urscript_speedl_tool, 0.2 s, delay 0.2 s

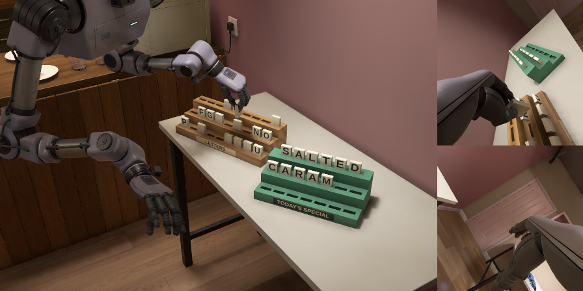R -158 751 865, 9 79 -61, 68 -49 -54, 96, tips 15 -12 123, 26 105 124, 5 106 125, -16 106 122, -40 102 103. L 39 749 1505, 21 96 21, -86 8 50, 8, tips 15 -36 124, 21 -58 125, 5 -58 125, -12 -42 56, -28 -40 51. Base. Camera 965, -2 52 86, 100 4 0

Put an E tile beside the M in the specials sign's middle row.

speedl(in_tool([0.000, 0.000, 0.000, 0.00, 0.00, 0.00]), a=5) # right
rq_move(0) # right
set_thumb([0.000, 0.000, 0.000]) # right
set_index([0.000, 0.000, 0.000]) # right
set_middle([0.000, 0.000, 0.000]) # right
set_ring([0.000, 0.000, 0.000]) # right
set_little([0.000, 0.000, 0.000]) # right
speedl(in_tool([0.000, 0.000, 0.000, 0.00, 0.00, 0.00]), a=5) # left
rq_move(255) # left
set_thumb([0.000, 0.000, 0.000]) # left
set_index([0.000, 0.000, 0.000]) # left
set_middle([0.000, 0.000, 0.000]) # left
set_ring([0.000, 0.000, 0.000]) # left
set_little([0.000, 0.000, 0.000]) # left
set_base([0.078, 0.085, -0.47])
